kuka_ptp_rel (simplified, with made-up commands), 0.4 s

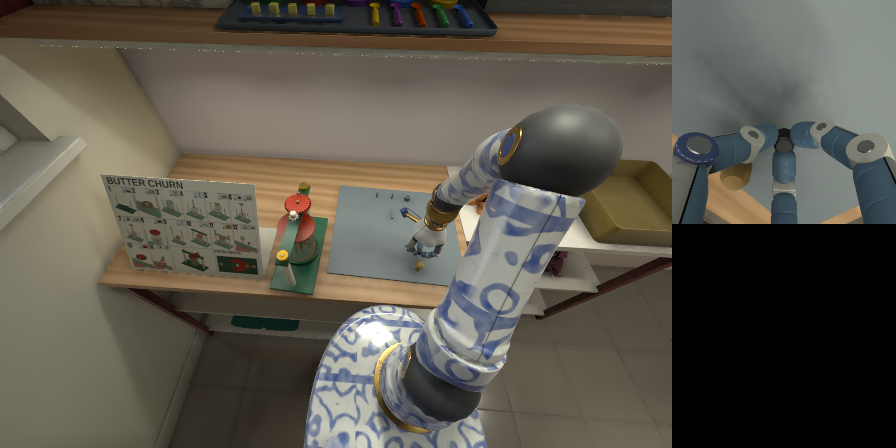R joints 18 27 7 125 -7 28 64, 422 -77 45, 0 0 -100, 34 -94 0, 11, tips 0 -14 146, 12 7 146, -11 7 146. Torso joints 522. Base. Camera 13 156 736, 58 4 -81, 7 -100 0

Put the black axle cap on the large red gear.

PTP_REL {A1 -2.84, A2 -2.74, A3 1.29, A4 -1.30, A5 0.38, A6 4.07, A7 0.91}
GRIP(0.0)
